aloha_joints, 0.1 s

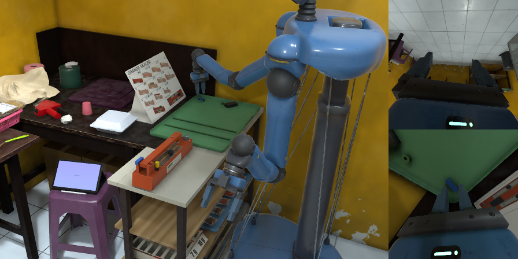R joints 35 46 61 -7 -106 17, 559 -584 65, -6 -10 -99, 81 58 -10, 26. L joints 66 -7 145 0 -104 0, 228 543 119, 23 52 -82, -91 41 0, 94. Torso joints 541. Base. Camera 51 1581 932, 22 -87 -45, -97 -25 2
[1.150, -0.117, 2.531, 0.002, -1.813, 0.003, 1.00, 0.613, 0.802, 1.067, -0.121, -1.854, 0.300, 0.28, 0.541, 0.000, 0.000, 0.000]

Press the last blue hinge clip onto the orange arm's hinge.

[1.149, -0.117, 2.531, 0.002, -1.813, 0.003, 1.00, 0.638, 0.817, 1.065, -0.055, -1.874, 0.014, 0.28, 0.541, 0.000, 0.000, 0.000]
